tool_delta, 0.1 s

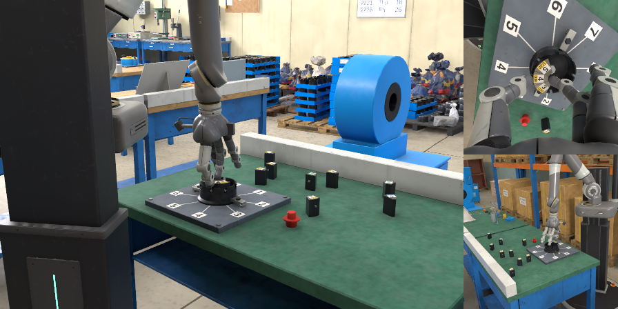R -52 419 1319, 3 100 7, 36 -7 93, 32, tips 0 -28 176, 30 99 175, 0 27 178, -30 107 171. Base. Camera 512, 0 26 96, 100 1 0

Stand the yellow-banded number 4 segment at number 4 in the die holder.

R491503475500499508501t500499500i500508495m500499500r500506496 B500500500
